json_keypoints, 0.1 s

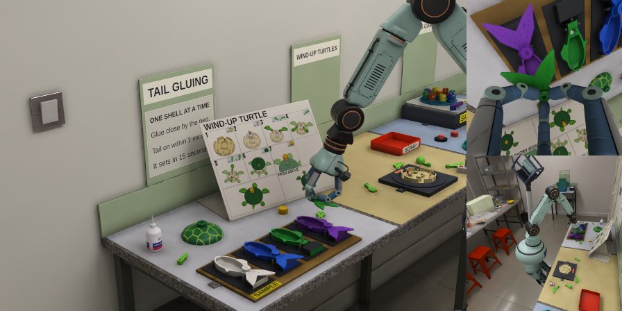R 441 234 99, 29 17 -94, 88 33 34, 15, tips 0 -16 132, 14 8 133, -13 7 132. Base. Camera -152 1757 823, 45 -82 -34, -88 -48 -3
{"arm": {"points": [406.1, 213.7, 211.9, 426.1, 228.3, 93.2, 456.9, 239.8, 104.9], "thumb": [0.0, -15.8, 132.1], "index": [13.7, 7.8, 132.6], "middle": [-13.0, 6.9, 132.4]}, "base": [0.0, 0.0, 0.000]}

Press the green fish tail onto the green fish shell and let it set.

{"arm": {"points": [410.0, 271.4, 202.3, 424.4, 282.9, 83.3, 443.3, 289.8, 88.1], "thumb": [0.0, -8.9, 127.2], "index": [2.9, 1.6, 125.5], "middle": [-2.9, 1.9, 125.3]}, "base": [-0.1, 0.1, 0.000]}
